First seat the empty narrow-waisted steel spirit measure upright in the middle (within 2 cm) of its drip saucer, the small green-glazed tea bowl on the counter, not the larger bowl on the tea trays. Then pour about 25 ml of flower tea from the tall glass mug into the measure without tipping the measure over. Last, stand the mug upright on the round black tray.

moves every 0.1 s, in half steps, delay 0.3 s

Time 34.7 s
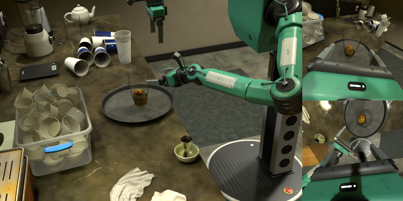C531 R494635590500600500477500597110e505584683 L491681591426531560563500577110e595651491

done
